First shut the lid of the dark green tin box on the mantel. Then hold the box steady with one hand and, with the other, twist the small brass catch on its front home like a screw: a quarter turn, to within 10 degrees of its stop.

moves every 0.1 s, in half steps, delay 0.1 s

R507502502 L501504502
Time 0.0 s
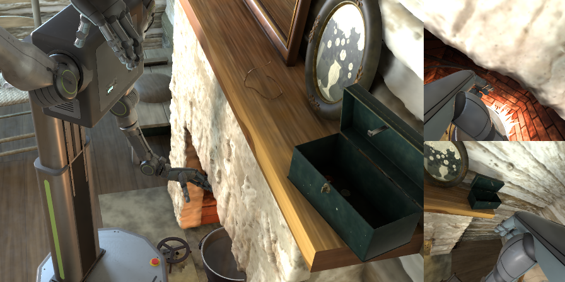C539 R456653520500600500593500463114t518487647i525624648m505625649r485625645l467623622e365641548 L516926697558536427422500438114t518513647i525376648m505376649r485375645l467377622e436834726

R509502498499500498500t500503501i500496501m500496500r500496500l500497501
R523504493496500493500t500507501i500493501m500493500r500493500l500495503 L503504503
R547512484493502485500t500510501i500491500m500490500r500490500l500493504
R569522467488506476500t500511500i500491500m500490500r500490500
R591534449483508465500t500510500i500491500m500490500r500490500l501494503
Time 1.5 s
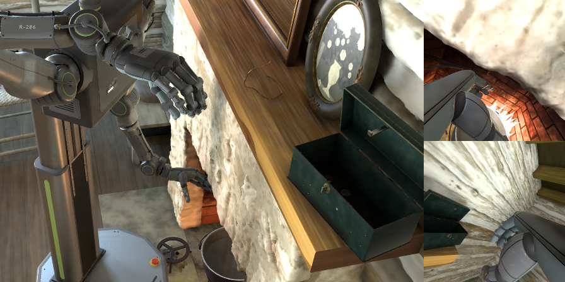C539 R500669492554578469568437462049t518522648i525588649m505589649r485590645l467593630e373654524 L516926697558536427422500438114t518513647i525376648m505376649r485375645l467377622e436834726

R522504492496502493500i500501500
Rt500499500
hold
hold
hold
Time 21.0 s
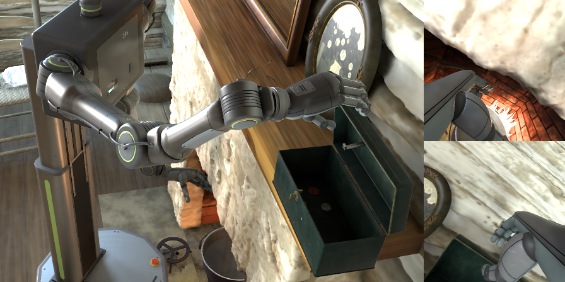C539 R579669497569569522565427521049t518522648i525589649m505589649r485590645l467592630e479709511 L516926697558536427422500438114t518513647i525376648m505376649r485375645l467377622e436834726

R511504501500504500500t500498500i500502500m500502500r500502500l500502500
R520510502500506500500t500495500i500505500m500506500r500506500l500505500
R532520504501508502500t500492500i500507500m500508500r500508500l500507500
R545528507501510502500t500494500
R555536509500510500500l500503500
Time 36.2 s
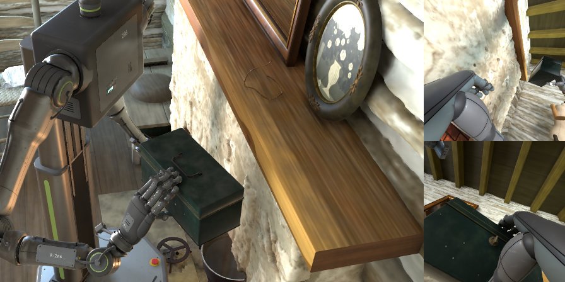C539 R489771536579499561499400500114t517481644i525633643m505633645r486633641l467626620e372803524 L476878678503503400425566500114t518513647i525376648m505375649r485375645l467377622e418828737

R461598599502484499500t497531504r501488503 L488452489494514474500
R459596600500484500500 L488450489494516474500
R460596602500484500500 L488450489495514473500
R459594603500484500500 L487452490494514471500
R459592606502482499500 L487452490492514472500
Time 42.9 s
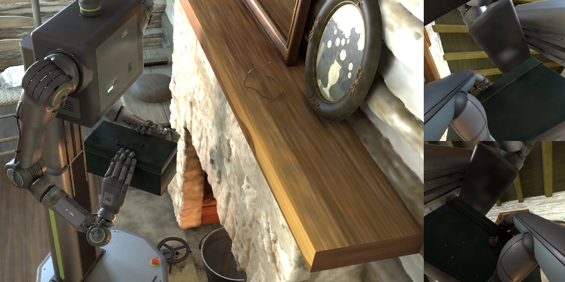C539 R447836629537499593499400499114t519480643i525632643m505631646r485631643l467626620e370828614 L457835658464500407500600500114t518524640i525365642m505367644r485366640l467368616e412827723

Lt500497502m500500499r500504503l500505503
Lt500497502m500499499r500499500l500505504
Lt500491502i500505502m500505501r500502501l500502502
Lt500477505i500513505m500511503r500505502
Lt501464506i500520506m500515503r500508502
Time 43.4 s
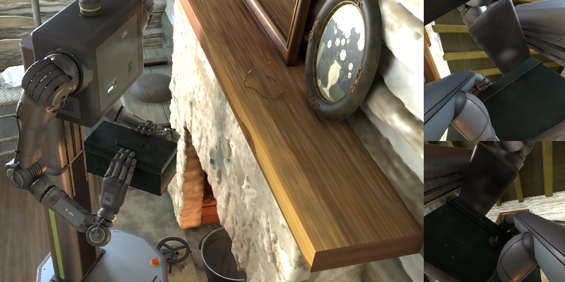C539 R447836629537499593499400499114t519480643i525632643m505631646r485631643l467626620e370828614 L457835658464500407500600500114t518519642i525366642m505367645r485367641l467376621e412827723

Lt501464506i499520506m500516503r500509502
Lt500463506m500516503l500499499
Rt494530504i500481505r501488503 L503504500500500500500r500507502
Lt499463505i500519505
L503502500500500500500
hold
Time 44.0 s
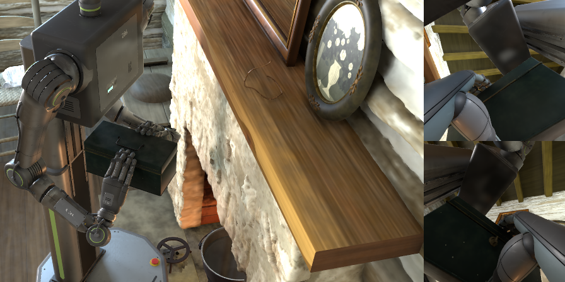C539 R447836629537499593499400499114t519480643i525632643m505631646r485631643l467626620e370828614 L457835658464500407501600500114t519518643i525367643m504368645r485368641l468379623e412827723

hold
R503504503500500500500t496518504i500489504m501490502r501493502
Rt499503501i500498501m500498501r500499500 Lt497465504m501517503r501508502
Rt500499500i500500499m500501500r500501500
Rt500500499i500500499m500500499l500501499
Rt500500499i500500499m500501498r500501499l500502499
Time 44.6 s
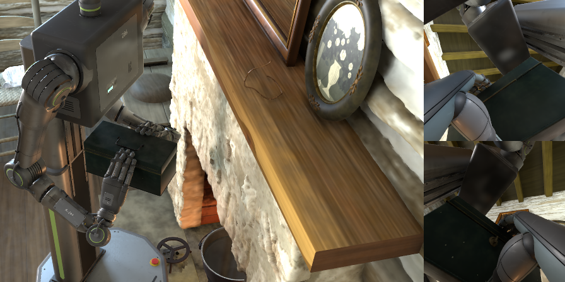C539 R446836629537499593499400499114t520477642i524634642m505633645r485633642l467626620e370828614 L457836658463501407501600501114t519518644i525366643m505367646r485368641l468379623e412827723

Ri500501499
Rt499497497i500504497m500504497r500504497l500504497 Lt496466504i500521506
Rt499492494i500510493m500508494r500508494l500508494
Rt500488492i500513491m500510492r500509492l499513489
Rt497491495m500508493l499511490
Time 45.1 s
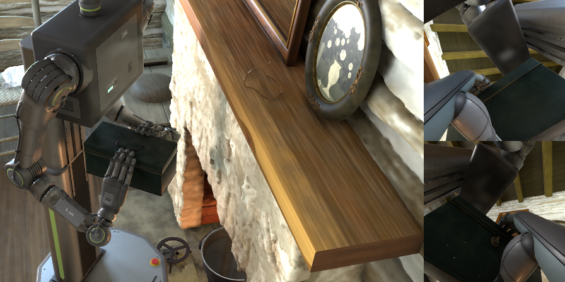C539 R447836629537499593499400499114t519469637i525644634m505641638r485640636l467636613e370828614 L457835658464501407501600501114t519519644i525367643m505367646r485368641l468379623e412827723

Rt498496497i500504497r500506495 Lt495466504
Rt499500500i500499501m500502499
hold
R503504500i500497502
hold
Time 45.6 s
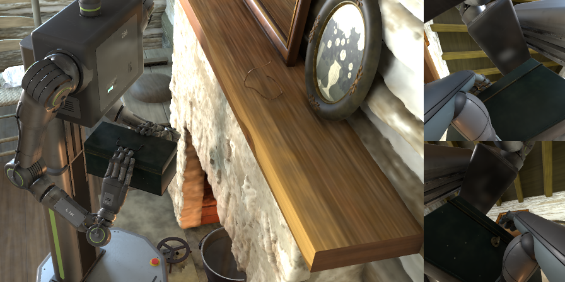C539 R447836629537499593499400499114t518465635i524646633m505646635r485646631l466640609e370828614 L457835658464501407501600501114t518519644i525367643m505367646r485368641l468379623e412827723

R503506500
hold
R503506503
R503506503
Lt495467504m501518503r501509503
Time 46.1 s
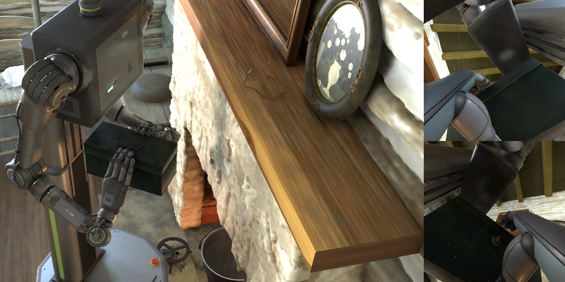C539 R447836629537499593499400499114t518465635i524645634m505646635r485646631l466640609e370828614 L457835658464501407501600501114t518519644i525367643m505367646r485368641l468379623e412827723

R503506500
hold
R502506496
R498506488
R493508477 Lt496467504i499519505r501510503
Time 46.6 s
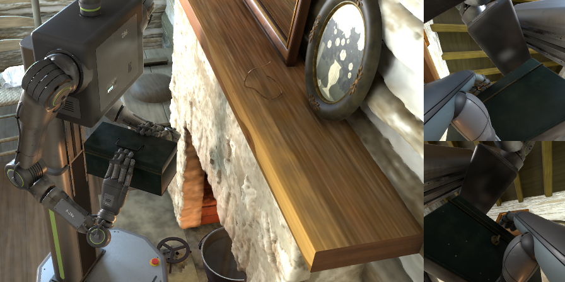C539 R446837629537499593499400499114t518465635i524645634m505646635r485646631l466640609e370828613 L457835658464501407501600501114t517519644i525367643m505368646r486368641l468379623e412827723

R489506465
R486504459
R487502463
R492502472
R496502485 Lt497468504r500511503
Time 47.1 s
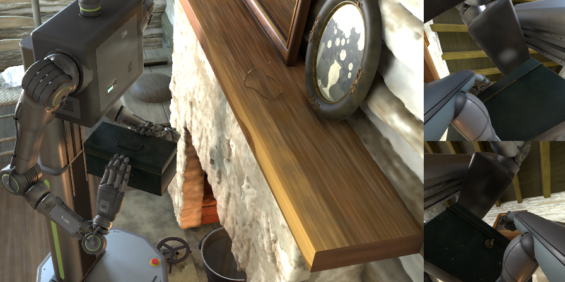C539 R443838621537499593499400499114t518465635i524645634m505646635r485646631l466641609e367828606 L457835658464501407501600501114t517519644i525367643m505368646r486368641l468379623e412827723

hold
R502502499
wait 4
R501504502
R500504503
hold
Lt498469504m500519503
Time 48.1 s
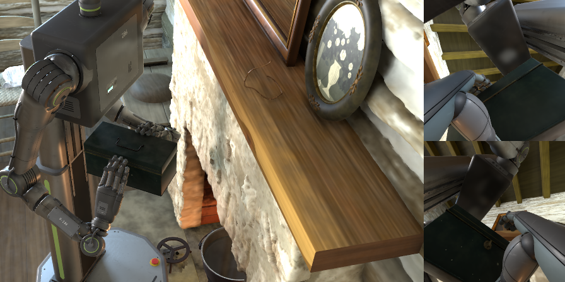C539 R443838621537499593499400499114t518465635i524645634m505646635r485646631l466641609e367828605 L457835658464501407501600501114t518519644i525367643m505368646r485368642l468379623e412827723

hold
hold
Ri501500501
Rt500504503i501496505m500497502r500499501
Rt501510507i500491509m500492507r500495504l500499501 Lt495469504
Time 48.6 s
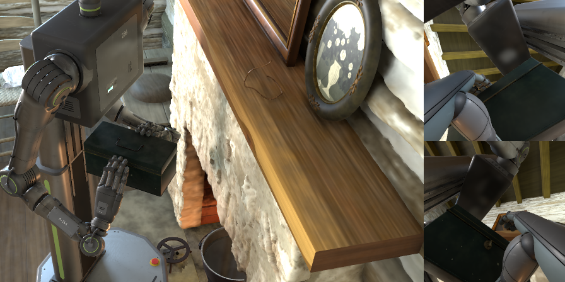C539 R443838621537499593499400499114t518466635i525645634m505646635r485646631l466641609e367828605 L457835658464501407501600501114t519519644i525367643m505368646r485368642l468379623e412827723

Rt500516510i500484512m500491509r500489508l500494506
Rt499517509i500484509m500488509r500486510l499491508
Rt503512505i500488505m500486507r500491507l500488509
Rt500506502i500495502m500489505r500491506l500491506
Rt500502501r500493503l501493505
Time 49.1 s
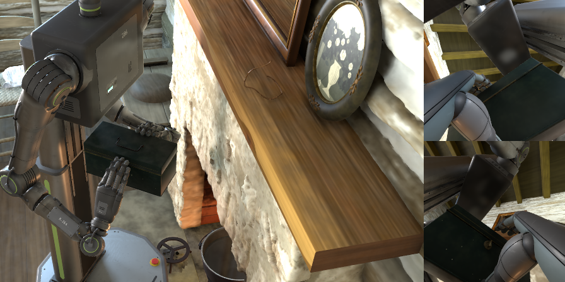C539 R443838621537499593499400499114t519486646i525625648m505628647r485632642l466628619e367828605 L457835658464501407501600501114t519519644i525367643m505368646r485368642l468379623e412827723

Rl500496503 Lt495470504r501511503
hold
R503502500501500502500t500504501i500494501m500497500r500497501l500497502
R502500499502500506500t500507501i500490501m500494500r500493500l500496502
R500500497504500515500t500509501i500489501m500491500r500491500l500494503 Lt494470504i500519505m501518503
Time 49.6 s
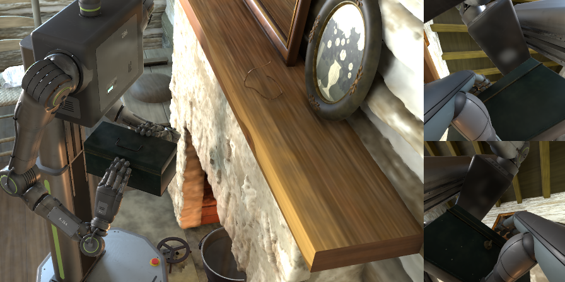C539 R443838621537499593499400499114t518489648i525620649m505623649r485624645l467621623e367828605 L457835658464501407501600501114t519520644i525368643m505368646r485369642l468379623e412827723

R498498494506502526500t500510500i500490500m500490500r500490500l500493503
R496498493511502535500t500510500i500490500m500489500r500490500l500494503
R495498491514502541500t499510500i500490500m500489500r500489500l500495502
R496498493515502545500t500510500i500490500m500489500r500489500l501494503
R496496493514504548500t500511500i500489500m500490500r500490500l501492502
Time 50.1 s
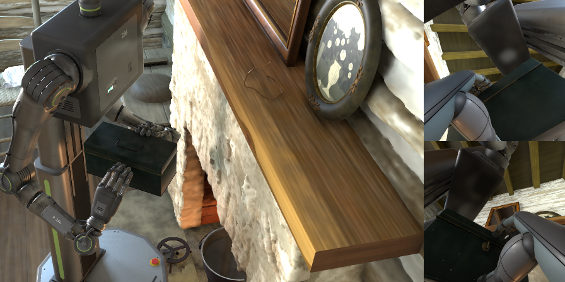C539 R442837619537500593520402492081t518506648i525603649m505606649r485606644l467611628e360825606 L457835658464501407501600501114t518520644i525368643m505369646r485369642l468379623e412827723

R496496493514504548500t500511500i500489500m500490500r500490500l500491502
R495496494516504547500t500510500i500489500m500490500r500490500l500490501
R496496495516504547500t500510500i500490500m500489500r500489500l500490500
R496496495515504545500t500509500i500489500m500489500r500489500l500490500 L503502500
R499496496513504546500t500509500i500494500m500489500r500489500l500490500
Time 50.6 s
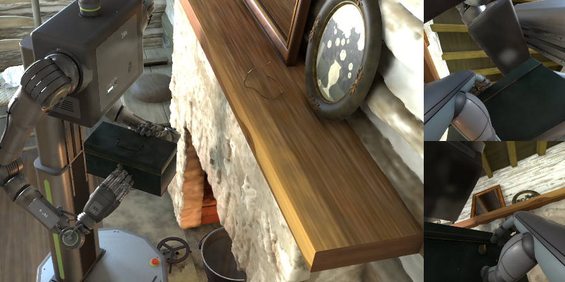C539 R441836617538503592551416482047t518522648i525585649m505589649r485589645l468595630e350820610 L457835658464501407501600501114t518520644i525368643m505369646r485369642l468379623e412827723

R497496497515504545500t500510500i500494500m500495500r500495500l500490500
R499496498516504547500t500503500m500495500r500495500l500490500
R499496498516504547500t500504500m500496500r500496500l500496500
R500496500514504548500t500502499i500498499m500499499r500497500l500497500
R500496500513504546500t500509498i500496499m500498499
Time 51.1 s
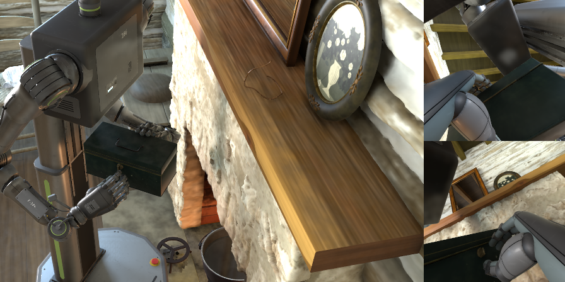C539 R440835617539506592575440473029t518531648i525578649m505578649r485579645l468582630e341813613 L457836658464501407501600501114t518520644i525368643m505369646r485369642l468379623e412827723

R501496502513504546500t500502500i500501500m500499500
R500496503515504545500t500502500i500499500
R501496504516504547500t500497501i500502501
R501496504516502547500
R504496505515502545500i500501500
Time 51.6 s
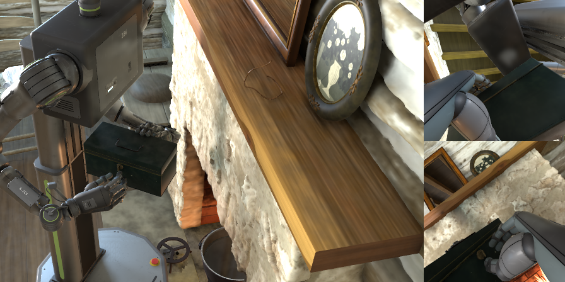C539 R439834617538509592589471466025t518535648i525577649m505577649r485578645l468581630e334807617 L457836658464501407501600501114t518520644i525368643m505369646r485369642l468379623e412827723

R504496505512502542500
R504496505510504536500
R504498505508502528500
R503498503504502517500
R503500503
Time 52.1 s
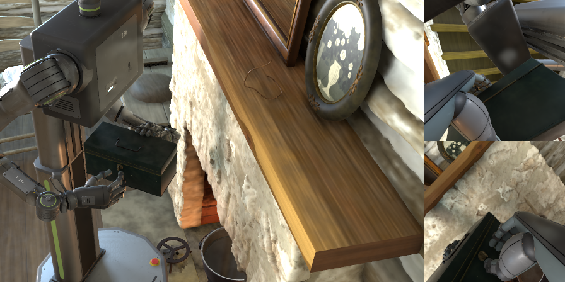C539 R439833618536512592593498464026t518534648i525577649m505577649r485578645l468581630e331803619 L457836658464501407501600501114t518520644i525368643m505369646r485369642l468378623e412827723

hold
R503502503501500502500
hold
hold
R505504506
R508506509
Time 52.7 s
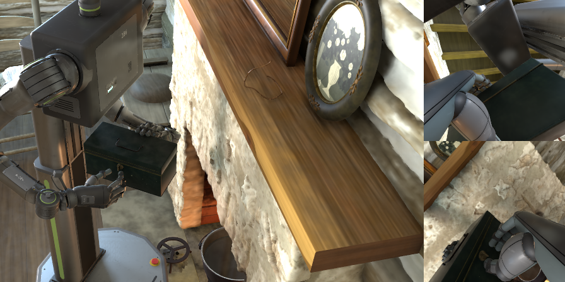C539 R439833618536512592593500463026t518534648i525577649m505577649r485578645l468581630e331803620 L457836658464501407501600501114t518520644i525368643m505369646r485369642l468378623e412827723

R511508517
R512508521 Lt496470504m501519503r501511503
R514506525
R514504525
R511502522
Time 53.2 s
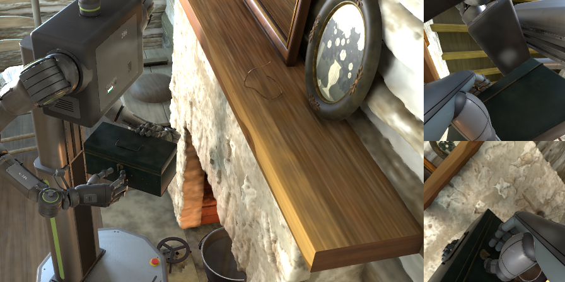C539 R441834621536512592593500463026t518534648i525577649m505577649r485578645l468581630e334804626 L457836658464501407501600501114t518520644i525368643m505369647r485369642l468378623e412827723

R509502516
hold
hold
hold
Rt500502500i500499500m500499500r500499500l500498500
Rt500505500i500496500m500495500r500495500l500495500
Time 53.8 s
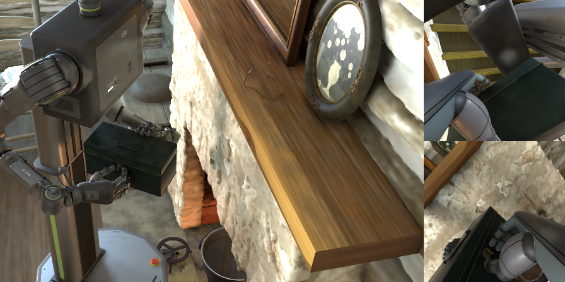C539 R442834624536512592593500463026t518534648i525577649m505577649r485578645l468581630e336804629 L457836658464501407501600501114t518520644i525368643m505369647r486369642l468378623e412827723

Rt500505500
Rt500505500i500495500m500495500r500495500l500495500
Rt500504500i500495500m500495500r500495500l500495500
Rt500504500i500495500m500495500r500495500l500495500
Rt500504500i500495500m500495500r500495500l500495500
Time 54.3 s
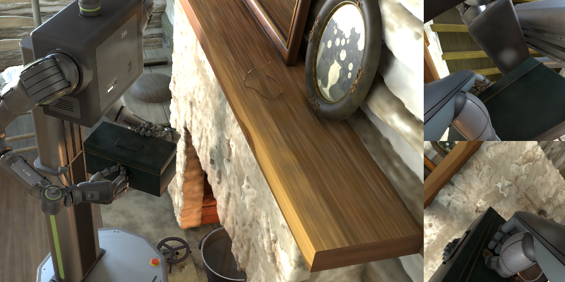C539 R442834624536512592593500463010t518541648i525570649m505569649r485570645l468572630e336804629 L457836658463501407501600501114t518520644i525368643m505369647r486369642l468378623e412828723

Rt500505500i500495500m500495500r500495500l499495500
Rt500505500i500495500m500495500r500495500l500495500
Rt500499500i500494500m500495500r500495500l500495500
Rt500506498i500497499m500499499r500495500l500495500
Rt502521491i499490495m500496497r500496500
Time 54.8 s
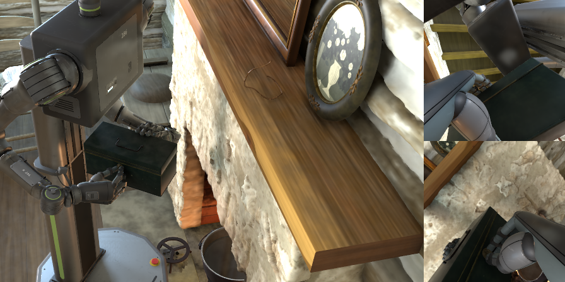C539 R442834624536512592593500463000t518544648i525563650m505562649r485562645l467564630e336804629 L457836658464501407501600501114t518520644i525368643m505369647r486369642l468378623e412828723

Rt504535484i499485492m500493496 Lt497470504i499519505m500520503r501512503
Rt505536482i499480490m501493496
Rt505532484i498479490l500499500
Ri494479490m501495497r500499500
Rt505529485i491487494m500493497r500502500l500501500
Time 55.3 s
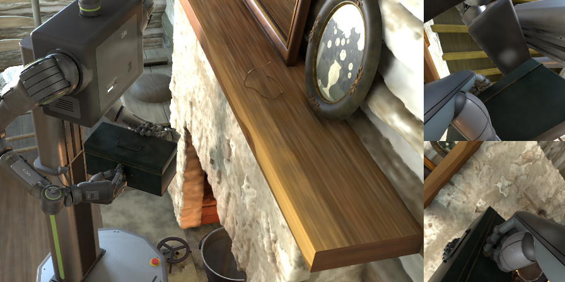C539 R442834624536511592593501463000t517555645i532560647m506560647r485560645l467562630e336804629 L457836658464501407501600500114t519520644i525368643m505369647r486369642l468378623e412827723

Rr500502500
Ri493484493
Rt508529484i495482492m501491496
hold
Rt508530484i497480491r500496500l500497500
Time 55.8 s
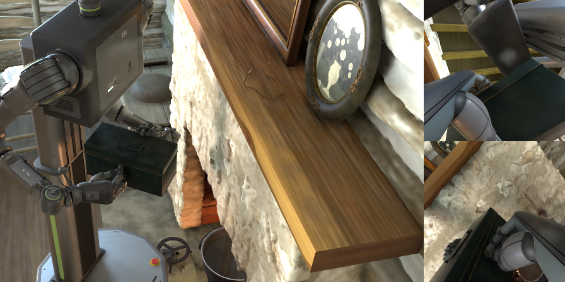C539 R442834624536511592593500463000t516556645i531561648m505561648r485561645l467563630e336804629 L457836658464501407501600501114t519520644i525368643m505369647r485369642l467378623e412827723

Rr500499500l500499500
Ri491485493m500491496r500501500l500501500
hold
Ri492484492 Lt495470504
Rt509528485i495481492m502490495
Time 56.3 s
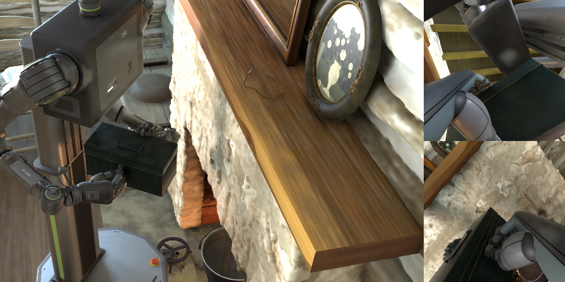C539 R442833624536511592593500463000t513557644i528561648m503561649r485561645l467563630e336804629 L457836658464501407501600501114t519520644i525369643m505369647r485370642l467378623e412827723

hold
Rt510529484i497480491
Rt512531484i501478490m502488494r500496500l500496500
hold
R504504502496500495500
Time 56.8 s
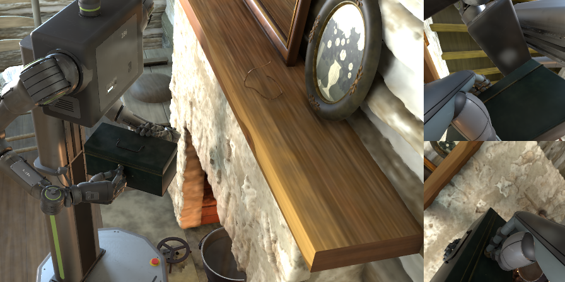C539 R442833623537511592593500463000t512556645i525563649m503562649r485559645l467561630e336804629 L457836658464502407501600501114t519521643i525369644m505370647r485370642l467377622e412827723

R504504502494500490500 Lt494469504m501518502r501511503
R504504502489500481500
R503504503485500470500
R503504503482500463500
R504504502479500457500
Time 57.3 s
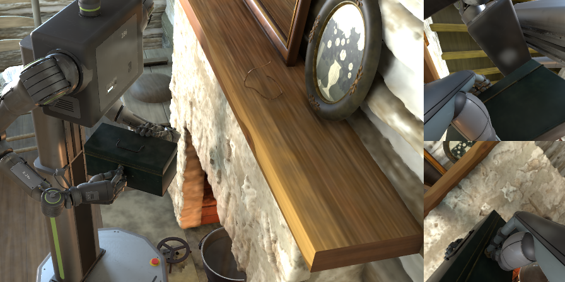C539 R442833623539511592592484463000t512555645i524563650m503562649r485558645l467560630e337805628 L457836658464502407501600501114t518521643i525369644m505370647r486370642l467377622e412827723

R504504502478500456500
R504504502480500454500
R504504502480500454500
R504504502480500454500
R505504503480502454500
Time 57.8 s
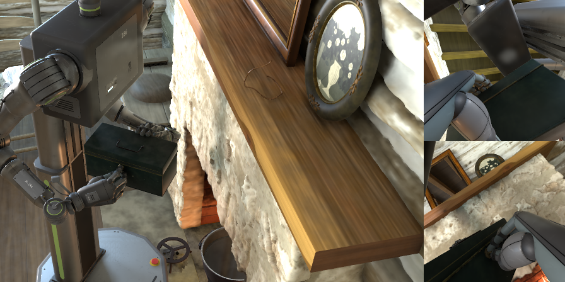C539 R442833623543510590581451467000t512555645i524564650m503561649r485558645l467560630e341809626 L457836658464501407501600501114t518521643i525369644m505370647r486370642l467377622e412827723

R505504503480502454500
R505502503480500454500
R504502502480500454500
R504502502480500454500
R504502502480502454500
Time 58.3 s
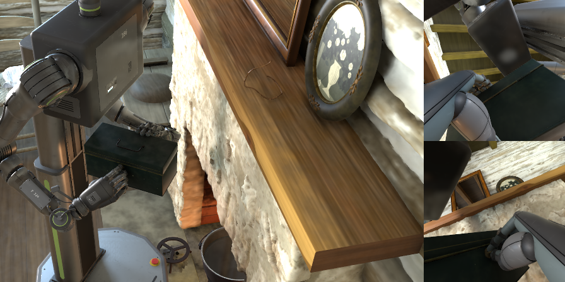C539 R442833623546506588560425474000t512555646i524564650m503561649r485558645l467560630e346814622 L457836658464501407501600500114t517521643i525369644m505369647r486369642l467377622e412827723

R504502502480502454500
R505502503480500454500
R505502503480500454500
R505502503480500454500
R504502502480502454500
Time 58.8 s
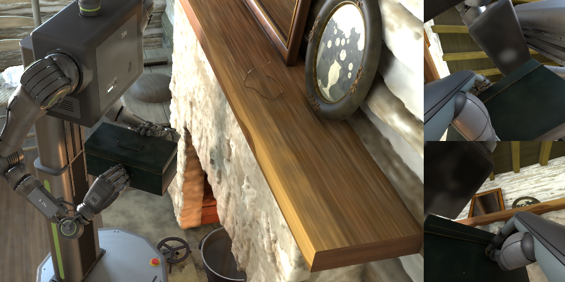C539 R442833623548502587533407484000t514554646i524566650m503560649r485558645l467560630e353820617 L457835658464500407501600500114t517520643i525369644m505369647r486369642l467377622e412828723

R504502502480502454500
R504502502480502454500
R505502503481500456500 Lt497470504i499517505m501519503r500513503
R505502503482500460500
R505500503484500466500i500472488
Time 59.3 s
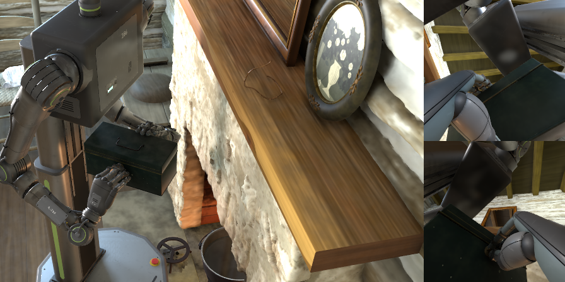C539 R442833623549498587503400496000t515554646i523568651m504559649r485558645l467560630e359824613 L457835658464500407501600499114t517520643i525368644m505369647r485369642l467377622e412828723

R505500503488500473500
R504500502493500482500
hold
R504502502496502495500t506532483i500470487
hold
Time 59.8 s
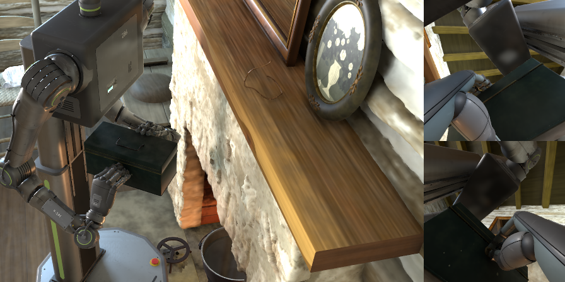C539 R442833623549496587491400501000t516554646i524569651m504559649r485558645l467560630e362825611 L457835658464499407501600499114t517520643i525368644m505369647r485369642l467377622e412828723

Lt498470504
R504500505499500498500
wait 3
Rt501522489i498481492m501494496
Rt499503499i499505499m500509501r499507502l499501500
Rt501458505i501540498m497547504r496534504l495513503
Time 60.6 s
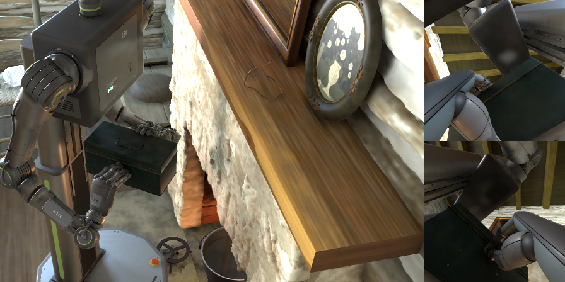C539 R442833623549496587490400501000t516553646i526570651m504560648r485559645l467560630e362825611 L457835658463499407501600499114t519520644i525368643m505369647r485369642l467377622e412828723

Rt503420492i501575483m498577491r495569495l488545499
Rt501419483i500574478m502575479r497580479l491571483
R505502503t500450480i498542479m504545479r502556476l501564473
Rt499475482m503517488r505526484l507541471
Ri499507494m501509493r504508493l505518483
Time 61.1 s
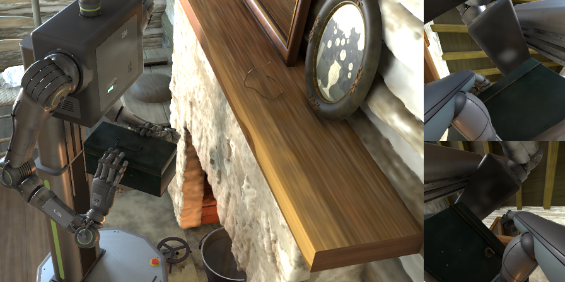C539 R442833623549496587490401502114t517463631i525650629m505649631r483650626l461641608e362825611 L457836658464501407501600501114t520520644i524368643m505369647r485370642l467377622e412827723

Rr502505495l502509490
Ri500503498l501503496 Lt494470504i500518505r502512503
R504504502500498503500t500504502i500496504m500495505r500496504l502498503
R507508502502492506500t500505503i500495505m500495505r500496505l502495506
R512512505503486510500t500505504i500495505m500495505r500496504l502495505
